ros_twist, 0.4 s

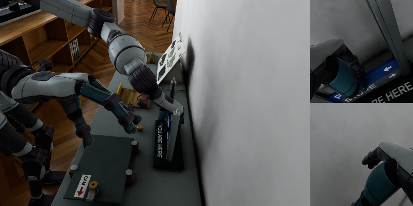R 524 -608 388, 57 -34 -75, 65 -37 67, 119, tips 21 -14 152, 30 130 154, 6 130 155. L 757 -314 95, 4 -1 -100, -98 20 -4, 3, tips 21 -46 153, 29 -69 155, 5 -69 155. Base. Camera 554 -896 663, 17 79 -58, 98 -16 7

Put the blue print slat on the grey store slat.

right_twist: {linear: {x: 0.000, y: 0.000, z: 0.000}, angular: {x: 0.00, y: 0.00, z: 0.00}}
right_gripper: {position: 0.119}
right_thumb: {thumb_x: 0.000, thumb_y: 0.000, thumb_z: 0.000}
right_index: {index_x: 0.000, index_y: 0.000, index_z: 0.000}
right_middle: {middle_x: 0.000, middle_y: 0.000, middle_z: 0.000}
left_twist: {linear: {x: 0.000, y: 0.000, z: 0.000}, angular: {x: 0.00, y: 0.00, z: 0.00}}
left_gripper: {position: 0.005}
left_thumb: {thumb_x: -0.003, thumb_y: 0.034, thumb_z: 0.010}
left_index: {index_x: 0.001, index_y: -0.023, index_z: 0.008}
left_middle: {middle_x: -0.001, middle_y: -0.013, middle_z: 0.004}
cmd_vel: {linear: {x: 0.000, y: 0.000}, angular: {z: 0.000}}
